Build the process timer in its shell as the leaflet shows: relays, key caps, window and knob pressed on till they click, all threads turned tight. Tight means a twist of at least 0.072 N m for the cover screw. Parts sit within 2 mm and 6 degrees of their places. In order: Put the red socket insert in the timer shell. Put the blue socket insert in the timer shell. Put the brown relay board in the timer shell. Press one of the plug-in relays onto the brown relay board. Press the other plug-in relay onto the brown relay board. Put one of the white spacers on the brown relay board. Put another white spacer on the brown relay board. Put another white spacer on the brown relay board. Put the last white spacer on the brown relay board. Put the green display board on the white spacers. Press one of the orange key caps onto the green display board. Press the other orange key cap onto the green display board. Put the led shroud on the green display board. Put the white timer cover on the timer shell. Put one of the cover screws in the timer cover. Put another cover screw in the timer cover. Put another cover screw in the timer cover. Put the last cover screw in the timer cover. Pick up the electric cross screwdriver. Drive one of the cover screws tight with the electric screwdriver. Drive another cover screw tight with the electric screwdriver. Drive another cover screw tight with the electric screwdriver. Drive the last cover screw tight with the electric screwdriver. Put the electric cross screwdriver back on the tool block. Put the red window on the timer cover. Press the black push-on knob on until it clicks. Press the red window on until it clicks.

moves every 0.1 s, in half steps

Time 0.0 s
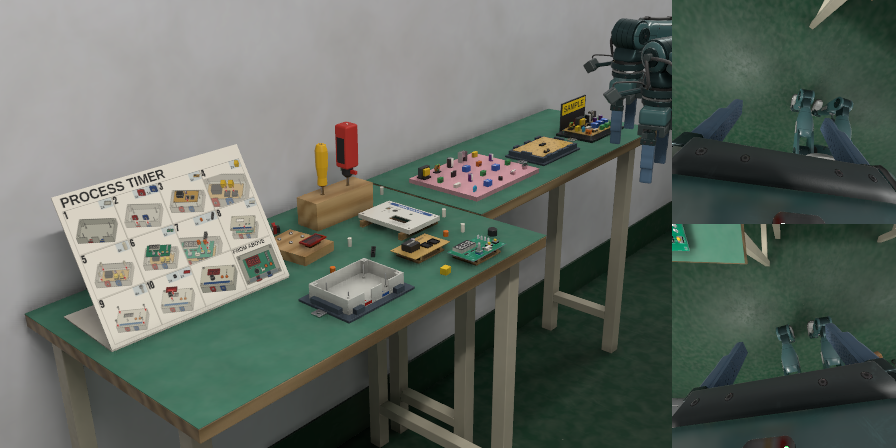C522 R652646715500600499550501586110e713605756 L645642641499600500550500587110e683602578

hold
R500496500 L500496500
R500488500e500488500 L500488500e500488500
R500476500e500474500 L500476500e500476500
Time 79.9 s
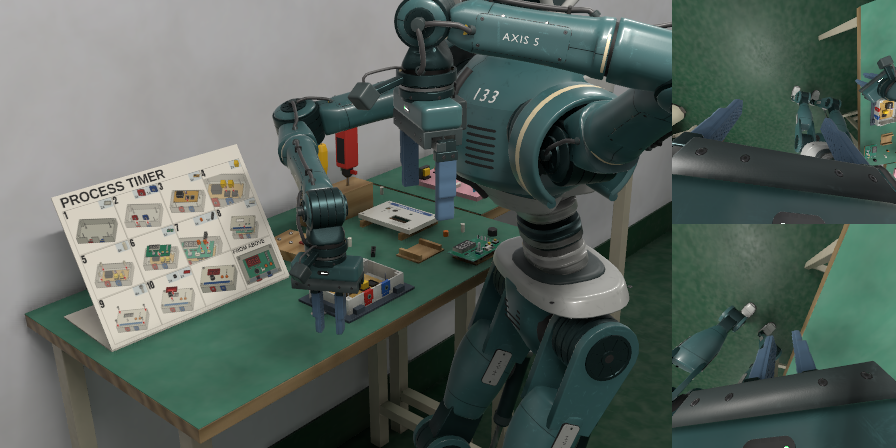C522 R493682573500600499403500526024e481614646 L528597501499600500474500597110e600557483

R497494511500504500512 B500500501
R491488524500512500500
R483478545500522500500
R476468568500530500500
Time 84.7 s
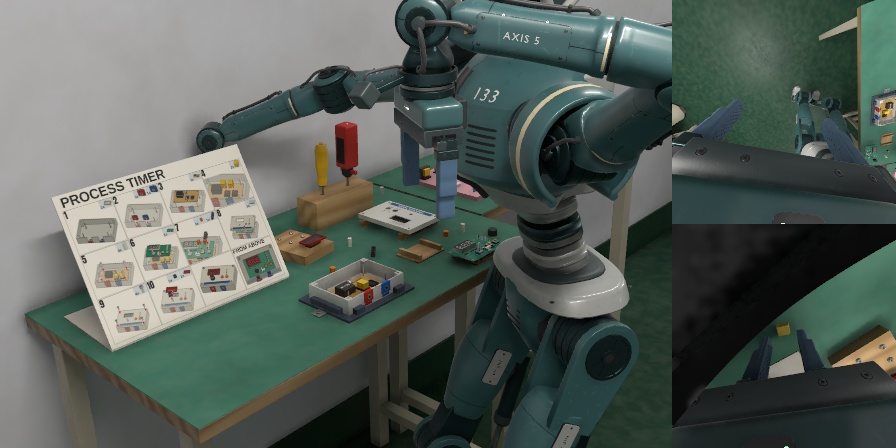C522 R429695716500600500593500537036e498614706 L528597501499600500474500597110e600557483

R498538504
R499532503
R500522500
R500510500
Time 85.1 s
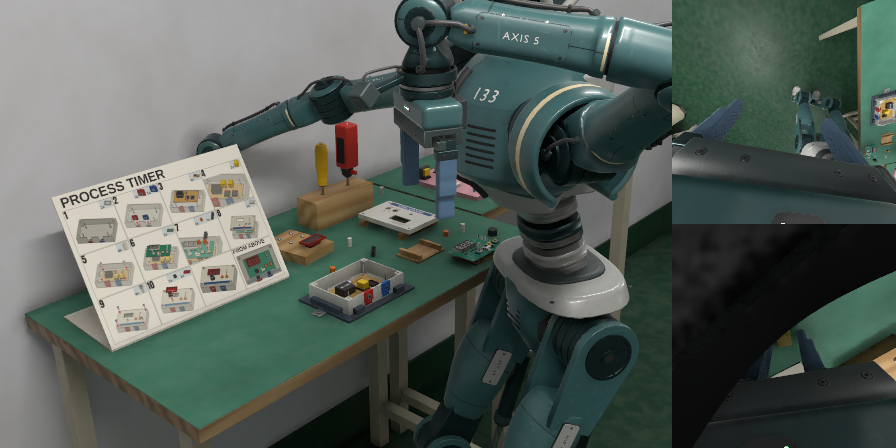C522 R429701717500600500593500537036e496618703 L528597501499600500474500597110e600557483

hold
hold
R500500500501502502464
hold
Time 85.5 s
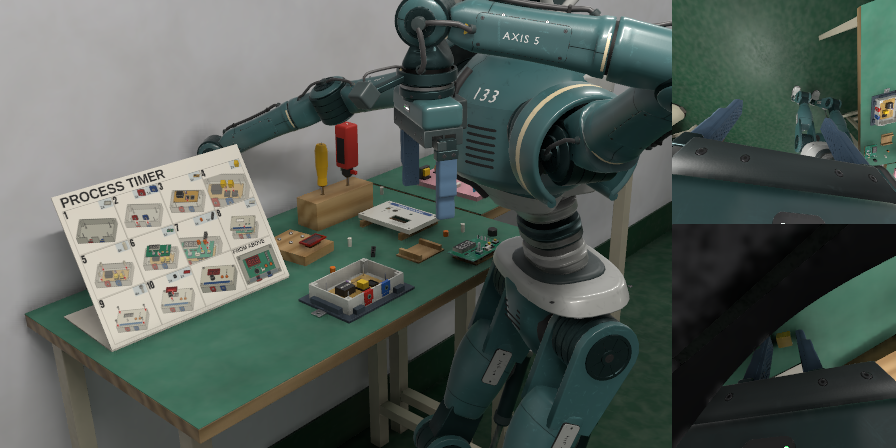C522 R429702717500600500593500536029e496618703 L528597501499600500474500597110e600557483

R500500500500500500500
hold
hold
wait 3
R500496500
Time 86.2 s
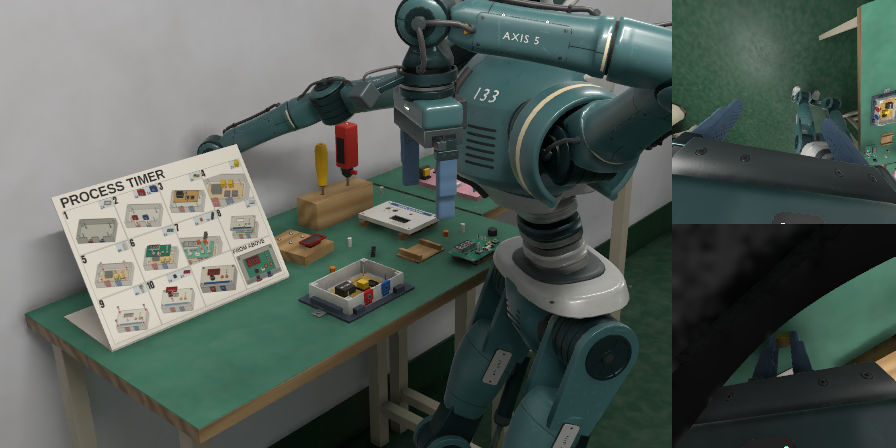C522 R429702717500600500593500536018e496618703 L528597501499600500474500597110e600557483

R500488500
R507476508500498500500
R521466520500494500500
R542460538500482500500
